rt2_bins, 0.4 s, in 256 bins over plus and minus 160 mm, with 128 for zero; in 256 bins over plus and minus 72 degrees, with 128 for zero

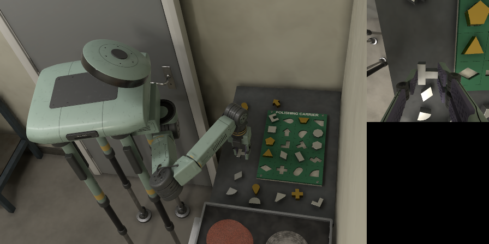R 529 -114 74, 0 0 -100, 95 -31 0, 35. Base. Camera 557 -1157 1578, -14 63 -76, 98 -2 -19

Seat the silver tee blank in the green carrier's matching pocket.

0 170 134 130 129 128 74 194 128 128 128
